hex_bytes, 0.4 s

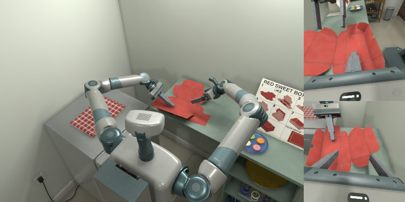R 201 1246 1280, -52 71 48, 71 6 70, 128. L 18 1298 1271, 69 61 -39, -50 1 -87, 0. Base. Camera 1316, -6 70 71, 100 9 0

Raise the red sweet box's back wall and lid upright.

76694F9388E481E9C80047F97FB7FF800800800FFF800800800
